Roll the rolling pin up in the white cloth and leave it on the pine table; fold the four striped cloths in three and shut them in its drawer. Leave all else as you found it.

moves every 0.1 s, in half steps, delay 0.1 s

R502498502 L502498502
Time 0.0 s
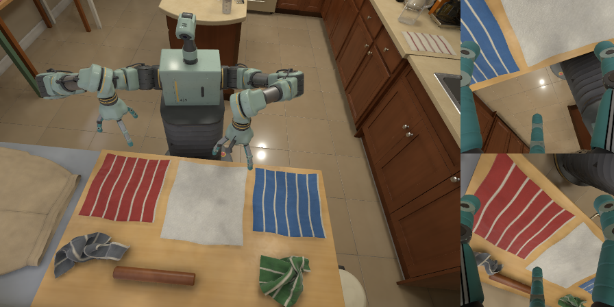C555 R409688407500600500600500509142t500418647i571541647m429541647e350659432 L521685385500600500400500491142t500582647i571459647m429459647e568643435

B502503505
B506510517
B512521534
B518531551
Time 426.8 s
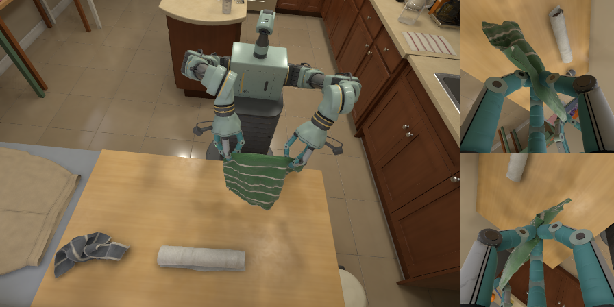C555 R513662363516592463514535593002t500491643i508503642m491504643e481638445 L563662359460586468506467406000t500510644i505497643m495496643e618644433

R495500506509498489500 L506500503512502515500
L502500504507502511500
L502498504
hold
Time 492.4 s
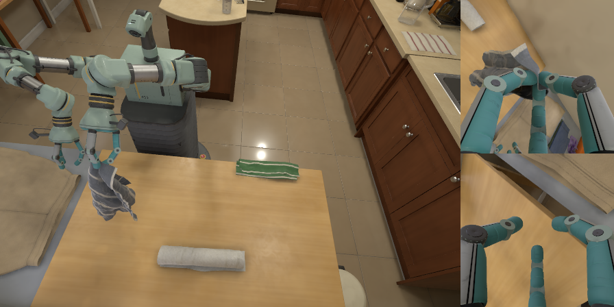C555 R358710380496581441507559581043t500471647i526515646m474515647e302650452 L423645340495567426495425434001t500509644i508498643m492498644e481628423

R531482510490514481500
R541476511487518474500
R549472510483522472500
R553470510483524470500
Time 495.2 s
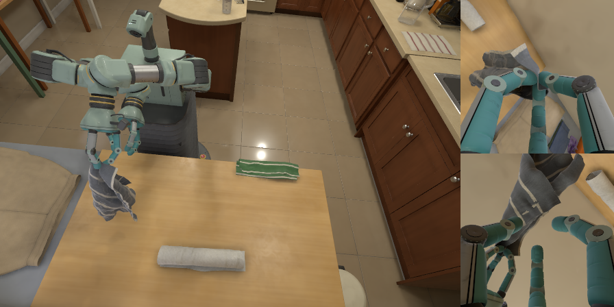C555 R425672373493532405599515498043t500470647i526515646m474515647e361634427 L423645340495567426495425434001t500509644i508498643m492498644e481629423

R504494500498502496500
hold
hold
hold
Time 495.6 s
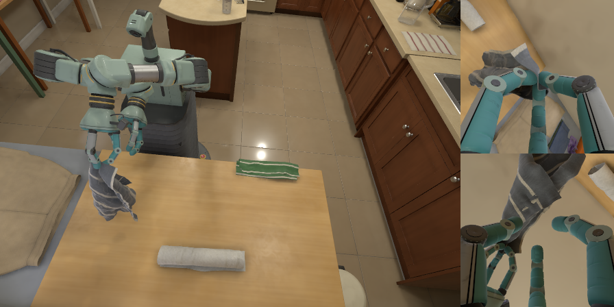C555 R426672372493531405599513497043t500470647i526515646m474515647e364633427 L423645340495567426495425434001t500509644i508498643m492498644e481628423

R502498498500506498500t500504500i497498501m504498500
R505500492500512496500
R510504481503520492500t500504500i496498500m504498500
R513506473503528490500t500506498i492496497m508496497
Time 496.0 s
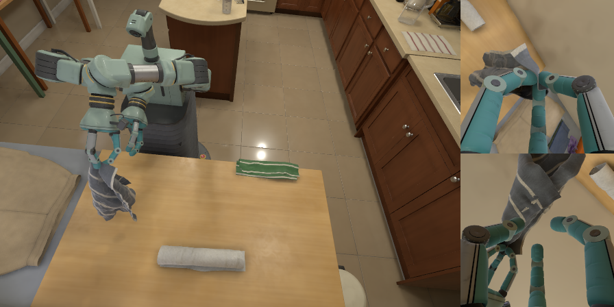C555 R427672371489531406599511492036t500474647i523513647m477513647e366633426 L423645340495567426495425434001t500509644i508498643m492498644e481628423

R514510467503534488500t500501500i499499500m501499500
R514510465504536486500
R514510465504536486500
R514510465504536486500i501501500 L500498504
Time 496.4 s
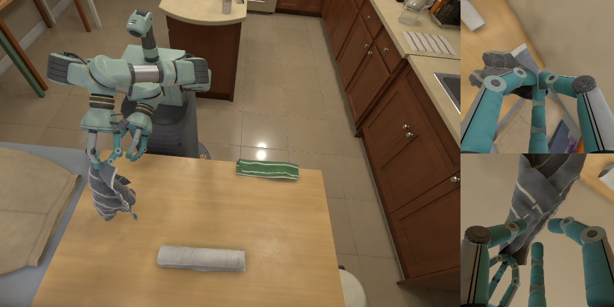C555 R428674366476534409597506476032t500476646i521512647m479512646e374635425 L423645340495567426495425434001t500509644i508498643m492498644e481628423

R514510467504536486500
R514508467504536486500
R511506473501532488500
R508504479501524490500
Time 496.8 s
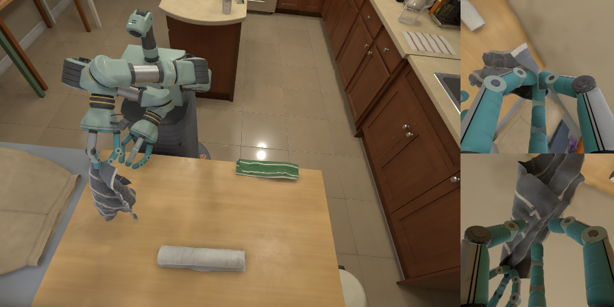C555 R430676361461539416591500458033t500475647i522512646m479512647e384638424 L423645340495567426495425434001t500509644i508498643m492498644e481628423

R506502487501514494500
hold
R498498500
hold
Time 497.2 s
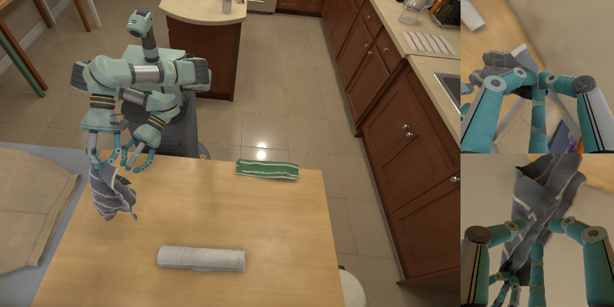C555 R431677358456541420587497450033t500475647i522512646m479512647e390640424 L424645340495567426495425434001t500509644i508498643m492498644e481628423

hold
hold
hold
R496496502
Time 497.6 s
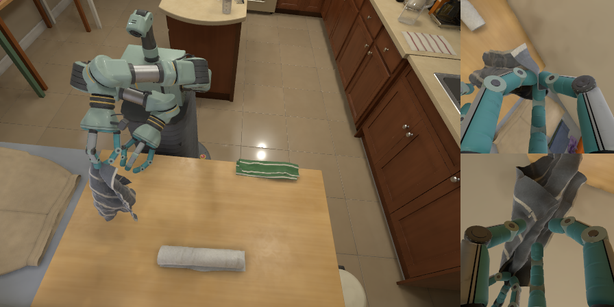C555 R431677358456541420587497450033t500475647i522512646m479512647e390640424 L423645340495567426495425434001t500509644i508498643m492498644e481628423

hold
hold
hold
hold
hold
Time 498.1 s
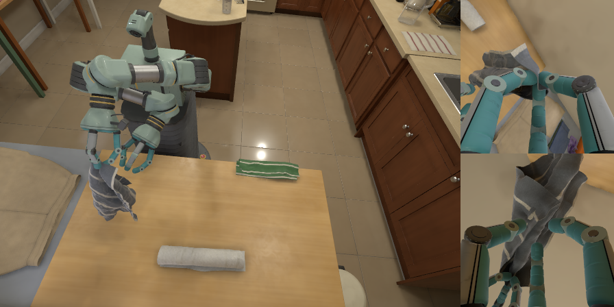C555 R431676358456541420587497450033t500475647i522512646m479512647e390640424 L423645340495567426495425434001t500509644i508498643m492498644e481628423

R496498498
R495500491
R492502483
R491504477
R489502475
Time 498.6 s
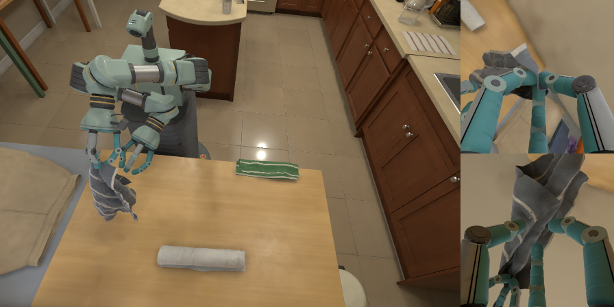C555 R430677356456541420587497450033t500475647i522512646m479512647e390642423 L423645340495567426495425434001t500509644i508498643m492498644e481628423

R489502477
R488500481
R488500485i499500500
R487500489e496506496
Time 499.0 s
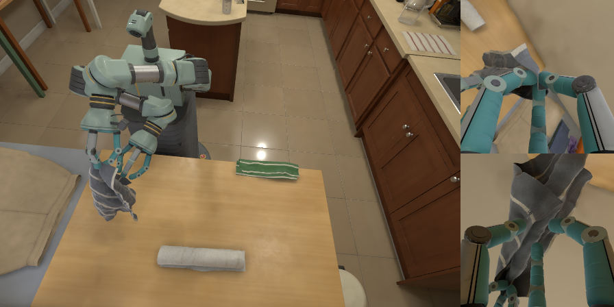C555 R429678352456541420587497450033t500475647i522512646m479512647e389643422 L423645340495567426495425434001t500509644i508498643m492498644e481628423

R485500490t500502500i498499500m502499500
R485500492t500505498i495497498m506497498
R485498494t500503500i498498500m503499500
R485500494t500504499i495497498m505497498
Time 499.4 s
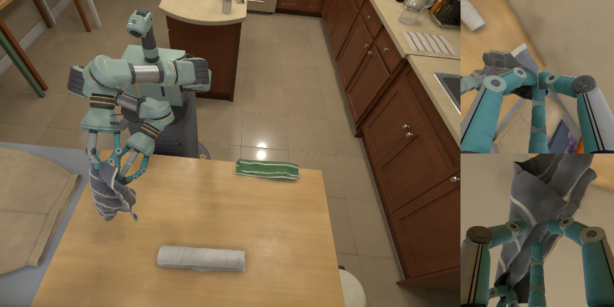C555 R427678350456541420587497450026t500479646i518511645m482510646e387643422 L424645340495567426495425434001t500509644i508498643m492498644e481629423

R482500496t500510496i487493494m513493494
R484500498t500501500i500500501m501500500
R488498501t500506498i493496497m508495497
R492498501t500496503i505503504m494503504
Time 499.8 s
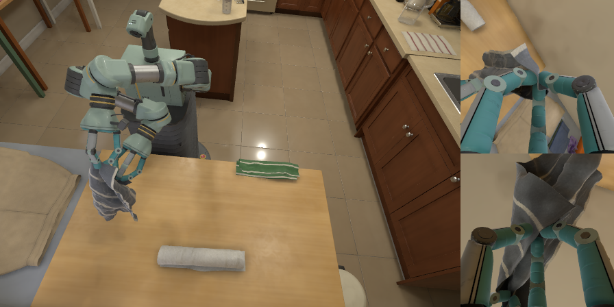C555 R425678349456541420587497450013t500484644i512507644m488507644e386643421 L423645340495567426495425434001t500509644i508498643m492498644e481629423

Rt500503500i496497499m504497499
Rt500496502i505503503m494503503
hold
Rm495503502
